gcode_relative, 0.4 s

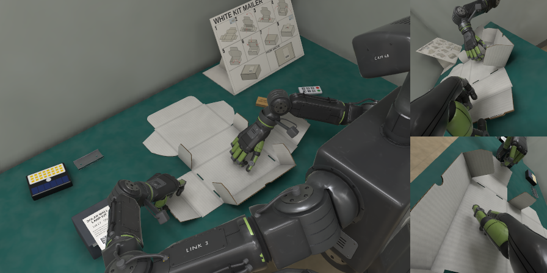R 411 -88 6, -3 -15 -99, 25 96 -15, 0, tips 64 96 80, 23 81 105, 5 83 110, -13 78 106, -31 68 91. L 432 228 39, 4 -21 -98, -17 96 -21, 25, tips 16 -18 107, 17 -72 108, 6 -44 74, -10 -40 66, -21 -39 60. Base. Camera -129 599 989, 53 -46 -71, -66 -75 0

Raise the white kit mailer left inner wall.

T1 G91 G1 X0.1 Y-0.9 Z-0.1
T1 M100 (middle) 0.3 0.8 -1.0
T2 G91 G1 X0.3 Y-17.3 Z31.7 A-2.1 B-0.4 C0.1 S19.0
T2 M100 (thumb) 0.3 -1.5 -1.1
M100 (base) 0.0 -0.2 -0.1
